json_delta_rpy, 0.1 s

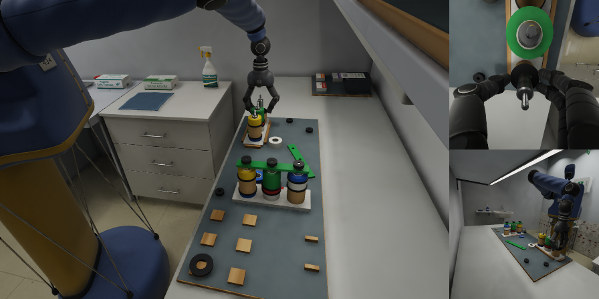R 846 124 90, 0 0 -100, -91 41 0, 49, tips 0 -37 176, 15 36 178, -15 34 178. Camera 561 -896 600, 9 82 -56, 98 -16 -8

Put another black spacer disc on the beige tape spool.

{"arm": {"grip": 0.37, "thumb": {"thumb_x": 0.0, "thumb_y": -2.4, "thumb_z": 0.2}, "index": {"index_x": 0.0, "index_y": 2.1, "index_z": 0.2}, "middle": {"middle_x": 0.0, "middle_y": 2.0, "middle_z": 0.2}}}
